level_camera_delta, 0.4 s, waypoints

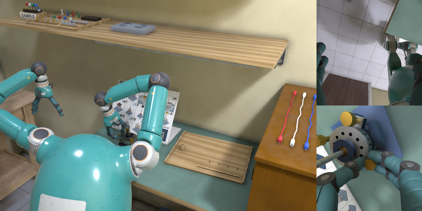R -199 836 1270, 29 95 11, -75 30 -59, 7, tips 0 -14 146, 12 7 145, -12 14 146. L -565 720 1312, 0 100 0, 98 0 -22, 126, tips 0 75 145, 12 -74 147, -12 -74 147. Camera 1815, 0 46 89, 100 0 0

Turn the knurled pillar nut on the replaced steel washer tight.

R497500500486452495507t500496500i500504500m500504500 L500500500
